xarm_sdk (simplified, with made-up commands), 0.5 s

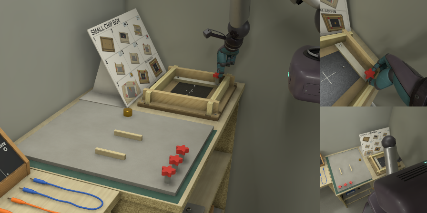R 421 -337 76, 6 5 -100, 34 -94 -3, 11, tips 15 28 124, 16 63 125, 7 45 63, -10 43 56, -22 42 51. Base. Camera 134 1229 630, 29 -87 -41, -94 -34 4
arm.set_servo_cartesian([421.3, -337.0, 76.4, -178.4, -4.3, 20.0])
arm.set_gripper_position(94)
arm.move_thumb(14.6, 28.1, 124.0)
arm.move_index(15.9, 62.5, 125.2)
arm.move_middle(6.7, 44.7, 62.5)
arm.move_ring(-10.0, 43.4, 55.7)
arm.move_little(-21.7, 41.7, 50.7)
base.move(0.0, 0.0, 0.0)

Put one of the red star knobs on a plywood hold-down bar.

arm.set_servo_cartesian([419.5, -332.4, 81.5, -178.7, -4.2, -0.6])
arm.set_gripper_position(0)
arm.move_thumb(17.5, 48.6, 118.2)
arm.move_index(18.4, 43.5, 118.6)
arm.move_middle(6.6, 44.6, 63.3)
arm.move_ring(-10.3, 42.9, 55.7)
arm.move_little(-21.0, 40.9, 51.4)
base.move(-0.2, 0.1, 0.0)
